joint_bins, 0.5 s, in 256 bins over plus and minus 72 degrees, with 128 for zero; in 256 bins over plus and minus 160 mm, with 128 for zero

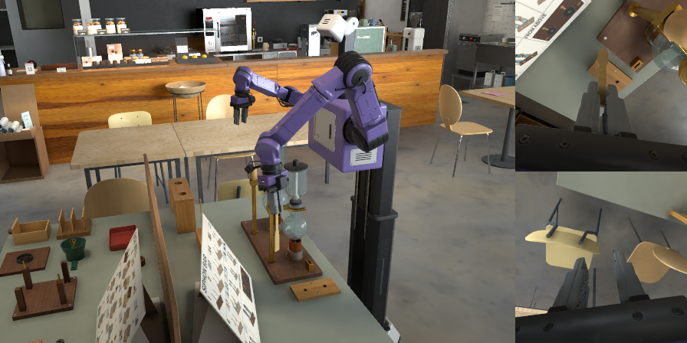R joints 145 98 60 126 29 150 -150, 361 -422 386, 6 -13 -99, 89 45 0, 35. L joints 157 21 3 118 -23 -58 158, 427 312 280, -7 13 -99, -87 -49 0, 11. Torso joints 820. Base. Camera 840 1566 917, -25 -90 -36, -96 28 -2

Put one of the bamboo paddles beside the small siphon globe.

128 128 128 128 128 128 128 94 131 117 116 131 144 136 120 1 128 128 128 128
